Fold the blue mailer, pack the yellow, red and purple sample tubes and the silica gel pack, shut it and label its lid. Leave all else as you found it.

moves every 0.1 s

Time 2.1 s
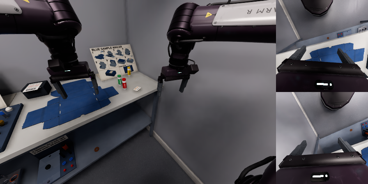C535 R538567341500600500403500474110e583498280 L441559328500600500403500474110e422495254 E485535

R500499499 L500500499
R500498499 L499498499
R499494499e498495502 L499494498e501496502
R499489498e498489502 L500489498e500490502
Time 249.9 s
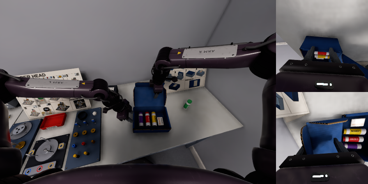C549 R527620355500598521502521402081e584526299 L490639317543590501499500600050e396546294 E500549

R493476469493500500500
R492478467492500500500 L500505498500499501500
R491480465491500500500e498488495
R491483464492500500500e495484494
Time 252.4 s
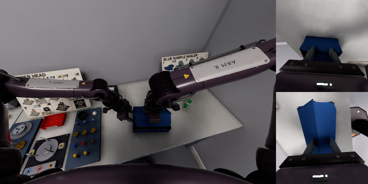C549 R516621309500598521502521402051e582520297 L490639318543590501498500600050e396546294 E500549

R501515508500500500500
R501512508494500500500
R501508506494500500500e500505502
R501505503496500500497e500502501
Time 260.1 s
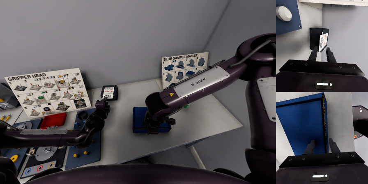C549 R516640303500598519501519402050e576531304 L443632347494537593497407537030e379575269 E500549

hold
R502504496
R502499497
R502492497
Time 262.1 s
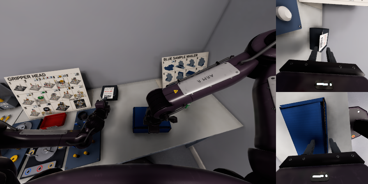C549 R517634302500599517501517402050e579528301 L443632347494537593497407537030e379575269 E500549

R501488500
R501489500
R501493500
hold
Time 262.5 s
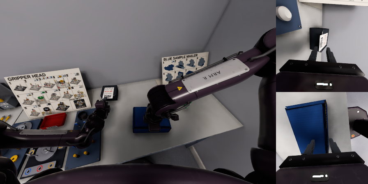C549 R517630303500598517501517402050e580525300 L443632347494537593497407537030e379575269 E500549

hold
hold
L516499490503514490520
L532498481504528479500
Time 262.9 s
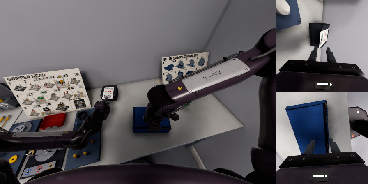C549 R517630303500599517501517401050e580525300 L448632344510534593493407535030e377573265 E500549

L537499474498533475500
R500499499500500500540 L538500472490534477500
R500499504500500500540 L539500473481532482500
R499499509499500500540 L539500475474529488500
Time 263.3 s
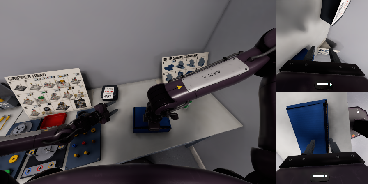C549 R517630305500599517501517401052e580525301 L465632334561539569487419557050e370563253 E500549

R499498510499500501540e500498499 L538499475467523496500e501485511
R499498509499500501540 L537499475463517503500e507486531
R499498509499499500536 L536499475462509511500
R498498510 L534500476462502517500
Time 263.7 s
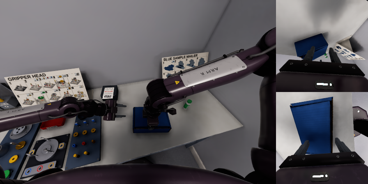C549 R516629309500599515502515401098e581525300 L481632323567570525505462592050e373558264 E500549

R498498510499500500500 L532499478464494522500
R499499509e499502501 L529499480469488525500e557477575
R500502506499500501500e499503501 L520504486480491519500
R500507502 L508512494
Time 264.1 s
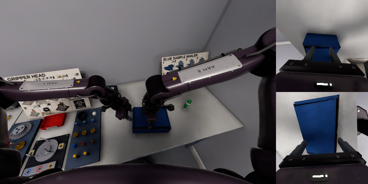C549 R514630312499599513502513401110e579525300 L490634316543590501498500600050e391550291 E500549

R499510500499500500500 L500514497498499502500
R498510500 L498512498
R499510501499500500500 L499510499
R501510501498500500500 L501509499
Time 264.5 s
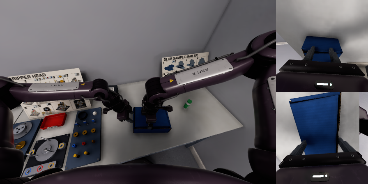C549 R514635314500599512502512401110e579528302 L491639317543590501498500600050e395553293 E500549

R501507503 L501507499
R501502506
R501499506
hold
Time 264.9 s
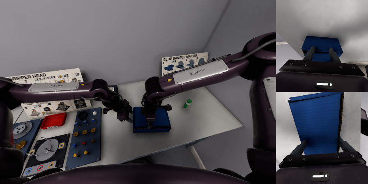C549 R514636315500599510502510401110e578530303 L490639317543590501498500600050e394553293 E500549

R501493503502500500500 L500507499
R501486504503500500500
R501481505504500500500
R501481505504500500500
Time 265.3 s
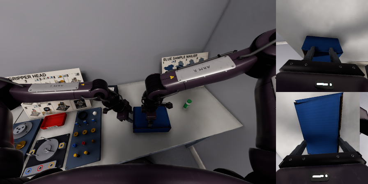C549 R514630316500599513502513401110e579527302 L490639317543590501498500600050e394553293 E500549

R501481506504500501500e502487493
R501482506504500501500
R501482507505501500500
R501482508505501500500
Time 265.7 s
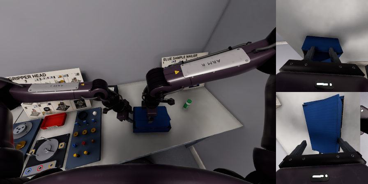C549 R514623319500598518502518402110e580522299 L490639317543590501498500600050e394553293 E500549

R500482508504500500500
R500482507504500500500
R500482506504500500500
R500482505504500501500
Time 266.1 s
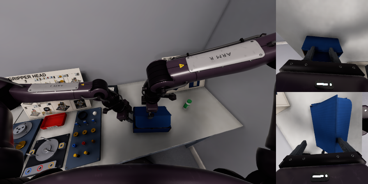C549 R514615321500597523502523403110e581518296 L490639317543590501498500600050e394553293 E500549

R502487494504500500500
R502492481504500500500
R501497475505500500500e498493496
R501502475505500500500e495494499
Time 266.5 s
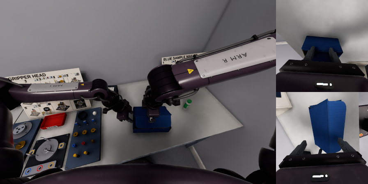C549 R514612313499595530502530405110e582515294 L490639317543590501498500600050e394553293 E500549

R501507476504500500500e492497502
R501510479504500500500
R501508486
R501504493501500500500
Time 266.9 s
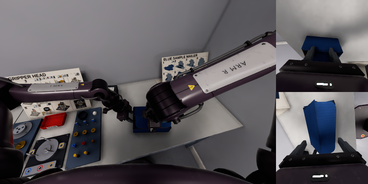C549 R515615306499594534502534406110e578514296 L490639317543590501498500600050e394553293 E500549

hold
hold
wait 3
R500500501
hold
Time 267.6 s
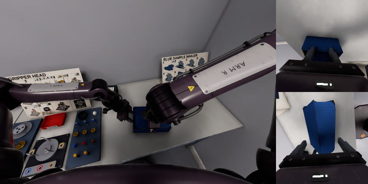C549 R514615306499594534502534406110e577514296 L490639317543590501498500600050e394553293 E500549

R501500500
hold
hold
R501509501501500500500
R502518503502500501500
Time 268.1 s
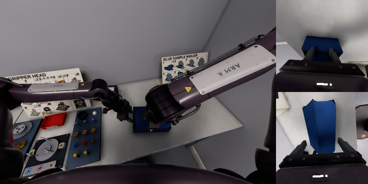C549 R515618307499594535502535406110e577515297 L490639317543590501498500600050e394553293 E500549

R502521505503500501500
R502521507503500500500
R501520508502500500500
R500517509
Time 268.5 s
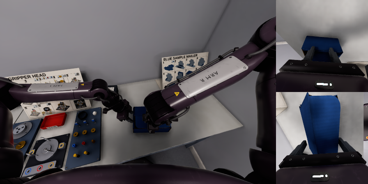C549 R515627310499592539502539408110e574522301 L490639317543590501498500600050e394553293 E500549

R500504509501500500500e500501501
R501490507501500500494
R500480507501500500500
R500477508502500500478
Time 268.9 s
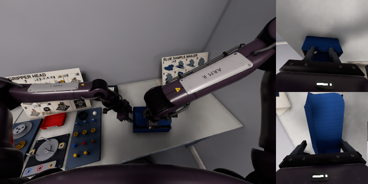C549 R515623314499592540502540408109e575520300 L490639317543590501498500600050e394553293 E500549

R501475510503500500500
R501474511504500501468
R501476510505500501500e506487490
R501478511505500500478e503487491
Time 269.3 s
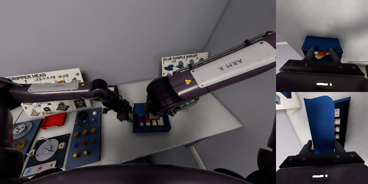C549 R515612318498589546502546411064e579514295 L490639317543590501498500600050e394553293 E500549

R500480512505500500500
R500481514505500500490
R500484515504500500490
R500489516503500500466
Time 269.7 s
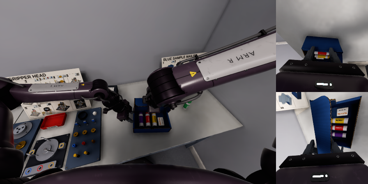C549 R515605325499586551502551414053e580511292 L490639317543590501498500600050e394553293 E500549

R500492513502500500500
R500493510502500500460
R500492504501500500460
R500491499
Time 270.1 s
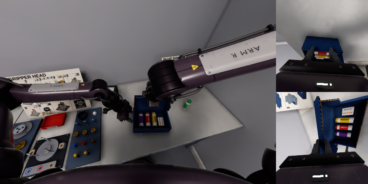C549 R514600329499584554502554416007e581510291 L490639317543590501498500600050e394553293 E500549

R501495495
R501498496
L499507499500500502500
hold
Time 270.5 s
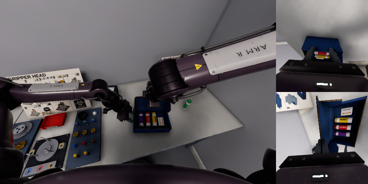C549 R515600327499585553502553415002e582509290 L491639317543590501498500600050e394553293 E500549

hold
hold
R500497499
hold
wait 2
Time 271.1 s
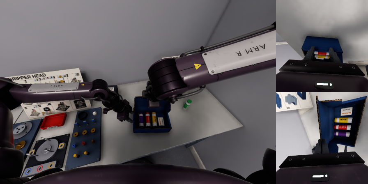C549 R515600327499585552502552415002e582509290 L491639317543590501498500600050e394553293 E500549

R502498500492500501500
R503498502482500500500e511505498
R502497503478500500500
R502497504478500500500
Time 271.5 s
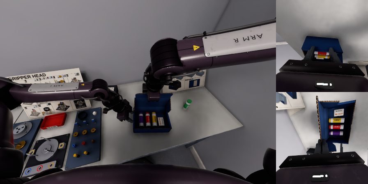C549 R515599329499596529502529404002e584511290 L491639317543590501499500600050e394553293 E500549

R502498505478500500500e492502506
R502498504478500500500e483495504
R502499504478500500500e478497506
R502499505478500499500e471498508
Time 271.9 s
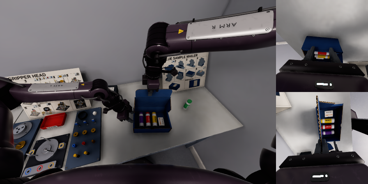C549 R515598331500600496502496400002e578510292 L491639317544590501498500600050e394553293 E500549

R502500505478500499500e464497509
R502500505480500499500e462500510
R501499503488500500500
R501499501498500500500
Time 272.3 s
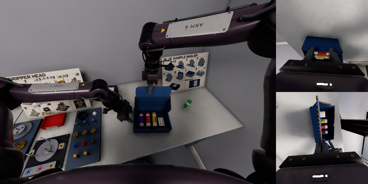C549 R515599333500596473501473404002e565510296 L491639317544590500498500600050e394553292 E500549

R502499508510499500500
R502498518520499500500
R501500523524500500500
R501503524525500500500
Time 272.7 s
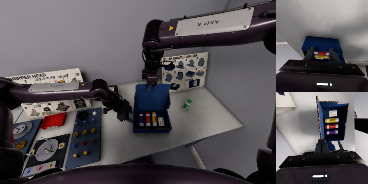C549 R515599341500600502501502400002e571509294 L491639317543590501498500600050e394553293 E500549

R501507524526500500500
R501510523526500500500
R501513522525500500500
R501515522525500500500
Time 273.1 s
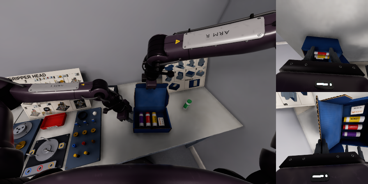C549 R515603352499592540501540408002e577510293 L491639317543590501498500600050e394553293 E500549

R501518520525500500500
R501521519525500500500
R501524517524500500500
R501524515522500500500
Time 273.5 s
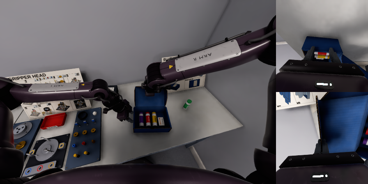C549 R514612360498570572501572430002e574515297 L490639317543590501498500600050e394553293 E500549

R501515508513500500500
R501503501502500500500e500508504
R501489492491501499500e513500496
R502478484483500499500
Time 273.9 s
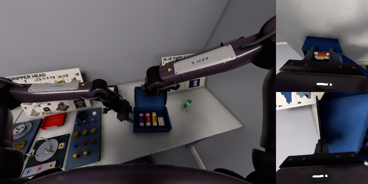C549 R514611359498572569501569428002e575518299 L490639317543590501498500600050e394553293 E500549

R502475478479500499500
R501477477479500500540
R501485483487500500540
R501494491495500500540
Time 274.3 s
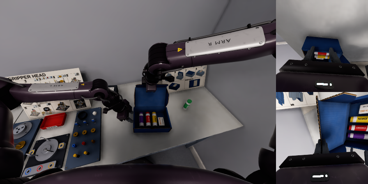C549 R515603351499587549501549413003e580513294 L490639317543590501498500600050e394553293 E500549

R501498496499500500540
R500495496500500500540
R501485490500500500540
R501475485500500500540e505487489
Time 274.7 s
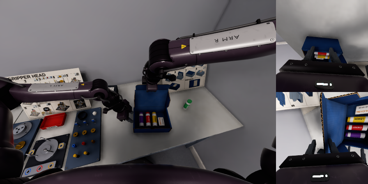C549 R515598347499588548501548412049e581512292 L490639317543590501498500600050e394553293 E500549

R501471484500500500538e505485487
R501474485500500500500e504488488
R500484490
R501493496
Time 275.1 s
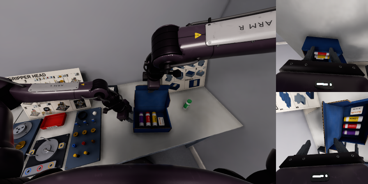C549 R515589343499587549501549413080e583506287 L490639317543590501498500600050e394553293 E500549

hold
R500500500
hold
hold
R501488507488500499476
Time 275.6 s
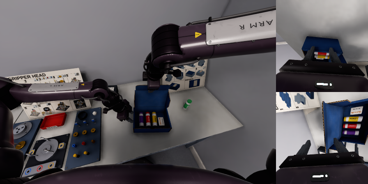C549 R515589343499587548501548413080e583506287 L490639317543590501498500600050e394553293 E500549

R502479514475500499500e479493503
R501488517470500500500e464493509
R499502517471500500500e453499515
R499510512481500500500e461503513
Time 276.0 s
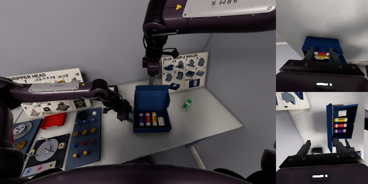C549 R515585350500600509502509400073e569505291 L490639317543590501498500600050e394553293 E500549

R500512505490500500500e477506509
R501517502492500500500e483511511
R501521503491500500500
R500515502494500500500
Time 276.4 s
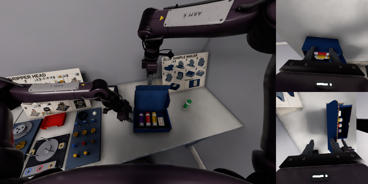C549 R515593352500600493502493400056e559509295 L490639317543590501498500600050e394553293 E500549

R498505497
R501501480
R504501464501501500500
R504502460
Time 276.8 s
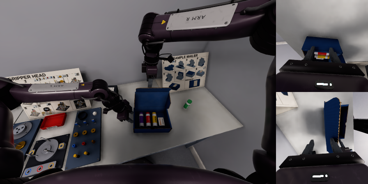C549 R515595344500600492501492400056e566508294 L491639317543590501498500600050e394553293 E500549

R503504462501500500500
R502509465501500500500e521500494
R501512466501500500500e517501495
R501513468
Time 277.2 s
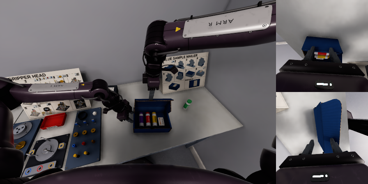C549 R515598328500600494501494400056e576508291 L490639317543590501498500600050e394553293 E500549

R501515470
R501518472501500500500
R501519474
R501521476
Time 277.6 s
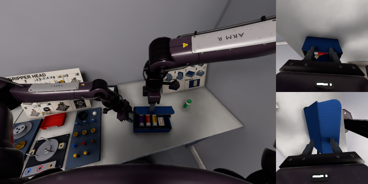C549 R516606316500600496501496400056e581511292 L490639317543590501498500600050e394553293 E500549

R501523478500500500500
R501524480501500500500
R501524482503499500500
R501520489511499500500
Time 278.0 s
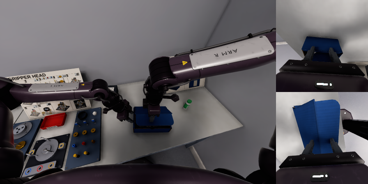C549 R516616308500600498501498400056e582516294 L490639317543590501498500600050e394553293 E500549

R501515496520500500500
R501512501522500501500
R501512503521500501500
R500512506516500500500
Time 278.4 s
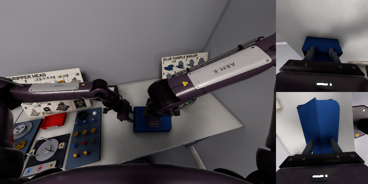C549 R516623308499596528501528404056e578516297 L490639318543590501498500600050e394553293 E500549

R500511507511500500500
R500510507506500500500
R500509506
R500505505
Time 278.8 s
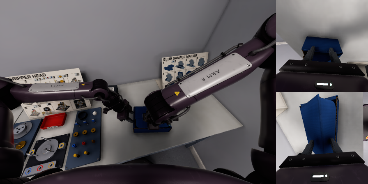C549 R516627310500593538501538407057e573519300 L490639318543590501498500600050e394553293 E500549

R500502503
hold
hold
hold
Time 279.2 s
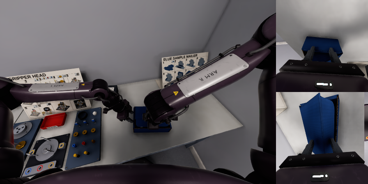C549 R516628310500593537501537407057e573519300 L490639318543590501498500600050e394553293 E500549

R500504500505500500500
R501509498510500500500
R501511496512500500500
R501510495511500500500e465506507
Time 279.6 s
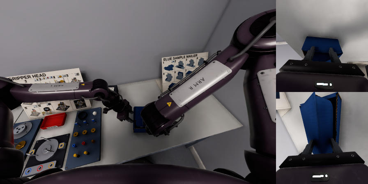C549 R516631309500587550501550413057e565521302 L490639317543590501498500600050e394553293 E500549

R500506492500500500500
R501502490487500500500
R501500490481500500500
R501501489480500500500
